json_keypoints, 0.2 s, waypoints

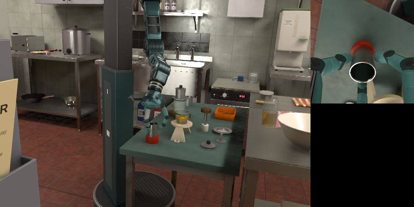R -143 -479 868, 0 0 -100, 82 58 0, 44, tips 0 -29 152, 28 16 152, -26 15 152. Base. Camera -676 -1467 1278, 46 85 -26, 88 -47 3
{"arm": {"points": [-143.1, -478.9, 988.2, -169.0, -498.0, 868.2, -116.3, -460.8, 868.2], "thumb": [0.0, -29.1, 152.4], "index": [27.8, 16.0, 151.9], "middle": [-26.4, 15.3, 152.0]}, "base": [0.0, 0.0, 0.000]}

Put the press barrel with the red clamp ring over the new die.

{"arm": {"points": [-143.2, -478.9, 988.0, -166.8, -496.4, 868.1, -118.8, -462.5, 868.0], "thumb": [0.0, -27.9, 152.6], "index": [23.0, 13.0, 152.9], "middle": [-26.2, 14.5, 153.2]}, "base": [0.4, 0.0, 0.000]}
